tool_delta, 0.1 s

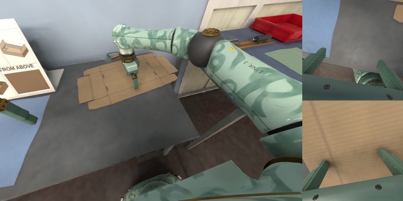R -104 382 414, -1 100 0, -44 0 90, 110. L -364 237 92, 0 100 0, 96 0 29, 110. Base. Head -17 54. Camera 397, 0 81 58, 100 0 0

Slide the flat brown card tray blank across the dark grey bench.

R499500503 L500500500 B500500500
